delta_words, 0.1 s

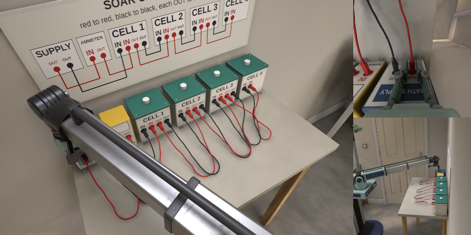R -320 555 381, 0 100 0, -88 0 -47, 18. Base. Camera 629, -4 72 70, 100 6 0

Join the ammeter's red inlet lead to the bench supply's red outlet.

R right 3 up 20 near 6
